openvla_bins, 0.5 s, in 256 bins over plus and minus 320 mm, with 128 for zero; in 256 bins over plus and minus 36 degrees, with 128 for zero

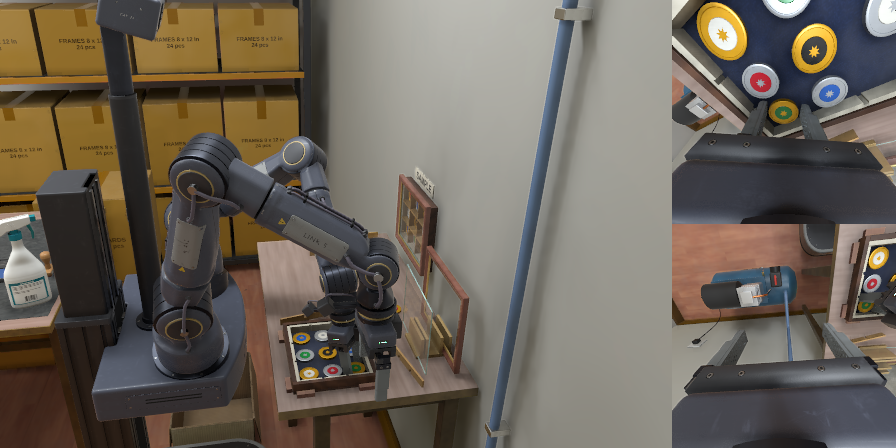R 66 266 1012, -1 90 43, -18 -42 89, 110. L 39 328 1305, 15 92 36, 41 -39 82, 47. Base. Camera 876, 1 -90 -43

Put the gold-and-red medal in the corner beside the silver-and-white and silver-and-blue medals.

128 128 128 128 128 128 255 124 117 125 128 128 128 110 128 128 128
